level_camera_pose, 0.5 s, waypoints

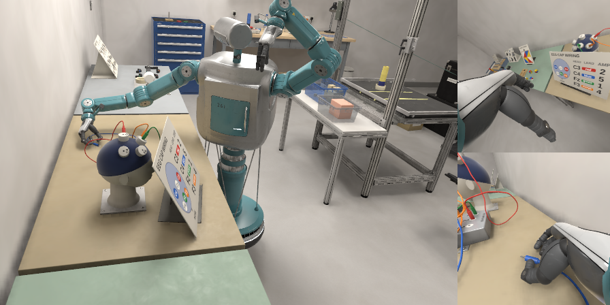R -586 781 1554, 61 72 -33, -47 0 -88, 17, tips 17 24 106, 17 69 107, 7 43 74. L 151 280 1319, 0 100 0, 31 0 95, 96, tips 15 12 123, 21 -106 124, 4 -106 125. Base. Camera 793, 4 45 89, 100 -8 0
R353695638561572467453500412017t500500500i500500500m500500500 L538570580500600500531500595096t500500500i500500500m500500500 B500500500

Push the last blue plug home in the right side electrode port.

R353699638561572467453500412017i501500500
